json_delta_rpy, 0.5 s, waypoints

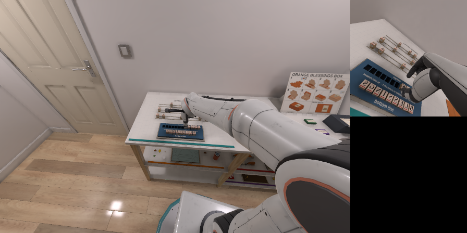R 541 250 74, 2 -1 -100, 98 18 2, 24, tips 22 34 177, 22 97 178, 9 63 95, -14 58 85, -31 57 77. Base. Camera 19 179 633, 69 19 -70, 27 -96 0

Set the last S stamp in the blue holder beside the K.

{"arm": {"position": {"x": 87.2, "y": 45.3, "z": -1.3}, "rotation": {"roll": 0.5, "pitch": 0.9, "yaw": 0.6}, "thumb": {"thumb_x": 0.0, "thumb_y": 1.0, "thumb_z": 0.0}, "index": {"index_x": -0.1, "index_y": 1.2, "index_z": -0.1}, "middle": {"middle_x": -0.4, "middle_y": -0.4, "middle_z": 9.8}, "ring": {"ring_x": 0.5, "ring_y": -1.6, "ring_z": 8.5}, "little": {"little_x": 1.1, "little_y": -1.6, "little_z": 7.1}}, "base": {"forward": 0.0, "left": 0.1, "turn_left": 0.0}}
